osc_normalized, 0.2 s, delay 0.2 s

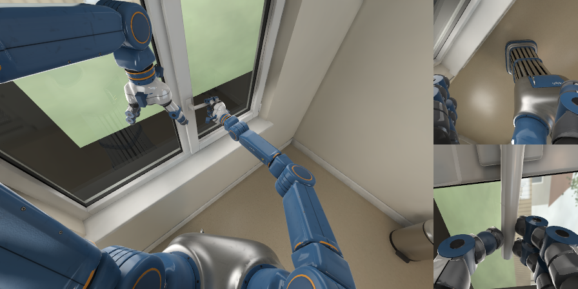R 736 126 1253, 72 70 2, 10 -13 99, 9, tips 0 -13 114, 16 18 117, -15 18 118. L 389 214 1478, 0 0 -100, 0 -100 0, 115, tips 0 72 116, 15 -71 117, -15 -71 117. Camera 52 7 1805, 62 8 -78, 12 -99 0

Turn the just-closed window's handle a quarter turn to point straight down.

[-0.028, 0.033, -0.068, 0.156, 0.151, 0.003, 1.00, 0.000, 0.000, 0.000, 0.000, 0.000, 0.000, 0.000, 0.000, 0.000, 0.000, 0.000, 0.000, 0.000, 0.000, 0.000, -1.00, 0.000, 0.000, 0.000, 0.000, 0.000, 0.000, 0.000, 0.000, 0.000]
